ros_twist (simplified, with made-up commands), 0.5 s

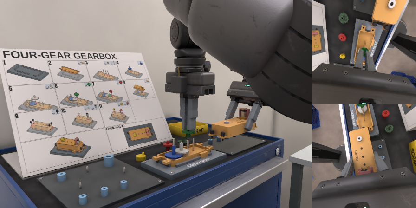R 495 32 69, -22 53 -82, 92 39 0, 53. L 453 198 89, 0 0 -100, -92 -39 0, 7. Camera -103 466 229, 94 -32 -15, -32 -95 0

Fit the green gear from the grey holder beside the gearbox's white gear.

right_twist: {linear: {x: 0.000, y: 0.000, z: 0.000}, angular: {x: 0.00, y: 0.00, z: 0.00}}
right_gripper: {position: 0.044}
left_twist: {linear: {x: 0.001, y: 0.002, z: -0.023}, angular: {x: 0.00, y: 0.00, z: 0.00}}
left_gripper: {position: 0.000}
